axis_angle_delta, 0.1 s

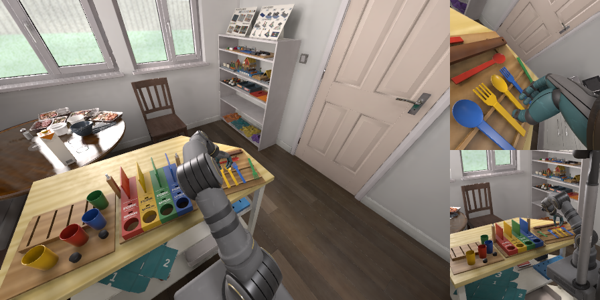R 489 -196 85, -10 3 -99, -21 -98 0, 21, tips 13 23 105, 18 56 105, 4 56 106. Base. Head -33 39. Camera 11 112 661, 65 -43 -63, -55 -83 0

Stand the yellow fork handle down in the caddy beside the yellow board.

position: 0.0 0.0 -1.0; gripper: 2.1; thumb: 0.0 0.0 0.0; index: 0.0 0.0 0.0; middle: 0.0 0.0 0.0
base: 0.0 0.0 0.0
